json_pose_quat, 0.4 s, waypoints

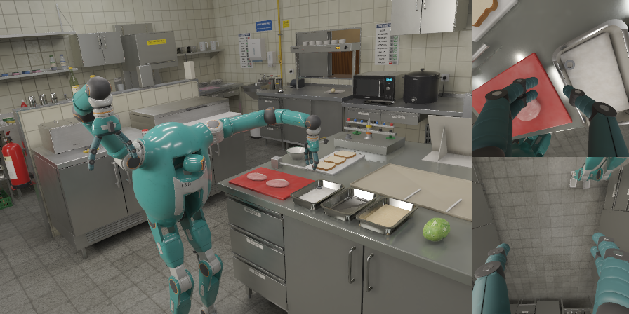R 386 -456 442, 0 0 -100, 0 100 0, 126, tips 0 -75 146, 12 74 147, -12 74 147. L 456 520 143, -15 13 -98, 85 -48 -19, 39, tips 0 29 147, 12 -27 148, -12 -28 148. Base. Camera 1518 -891 792, -72 62 -32, 67 74 -9
{"right": {"position": [0.386, -0.456, 0.442], "rotation": [0.002, 0.000, -1.000, 0.001], "gripper": 0.126, "thumb": [0.000, -0.075, 0.146], "index": [0.012, 0.074, 0.147], "middle": [-0.012, 0.074, 0.147]}, "left": {"position": [0.456, 0.520, 0.143], "rotation": [0.093, -0.860, -0.500, 0.034], "gripper": 0.039, "thumb": [0.000, 0.029, 0.147], "index": [0.012, -0.027, 0.148], "middle": [-0.012, -0.028, 0.148]}, "base": [0.000, 0.000, 0.000]}

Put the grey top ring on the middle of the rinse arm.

{"right": {"rotation": [0.001, 0.000, -1.000, 0.001]}, "left": {"position": [0.463, 0.539, 0.106], "rotation": [0.219, -0.840, -0.490, 0.077], "gripper": 0.069, "thumb": [0.000, 0.044, 0.146], "index": [0.012, -0.043, 0.146], "middle": [-0.012, -0.043, 0.147]}}
